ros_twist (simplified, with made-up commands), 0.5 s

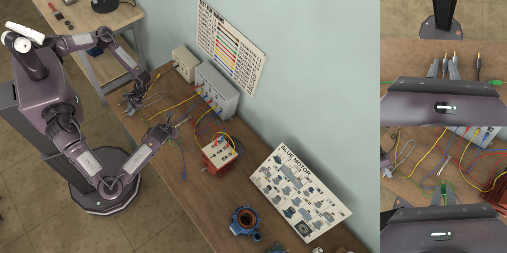R 512 -215 204, 35 44 -83, 78 -62 0, 11. L 345 93 22, -51 -9 -86, -18 98 0, 23. Base. Camera 332 -917 1520, 18 45 -87, 92 -38 0

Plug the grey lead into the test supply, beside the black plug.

right_twist: {linear: {x: 0.000, y: 0.000, z: 0.000}, angular: {x: 0.00, y: 0.00, z: 0.00}}
right_gripper: {position: 0.000}
left_twist: {linear: {x: 0.000, y: 0.001, z: -0.011}, angular: {x: 0.00, y: 0.00, z: 0.00}}
left_gripper: {position: 0.000}
cmd_vel: {linear: {x: 0.000, y: 0.000}, angular: {z: 0.000}}
